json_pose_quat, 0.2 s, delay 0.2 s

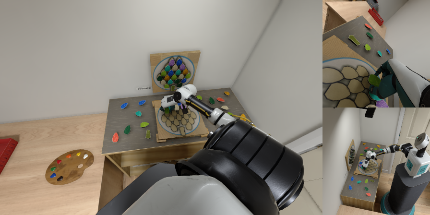R 412 -407 66, 14 -13 -98, 65 76 0, 16, tips 16 25 124, 15 68 125, 7 44 67, -10 42 60, -22 41 54. Base. Head -40 52. Camera 48 -54 746, 47 -39 -79, -64 -77 0
{"arm": {"position": [0.412, -0.407, 0.066], "rotation": [0.090, 0.344, 0.934, -0.034], "gripper": 0.016, "thumb": [0.016, 0.025, 0.124], "index": [0.015, 0.068, 0.125], "middle": [0.007, 0.044, 0.067], "ring": [-0.010, 0.042, 0.060], "little": [-0.022, 0.041, 0.054]}, "base": [0.000, 0.000, 0.000], "head": [-0.699, 0.907]}

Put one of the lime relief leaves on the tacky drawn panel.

{"arm": {"position": [0.412, -0.408, 0.054], "rotation": [0.089, 0.345, 0.934, -0.034], "gripper": 0.001, "thumb": [0.016, 0.028, 0.124], "index": [0.016, 0.065, 0.125], "ring": [-0.010, 0.041, 0.060], "little": [-0.021, 0.041, 0.054]}, "head": [-0.698, 0.906]}
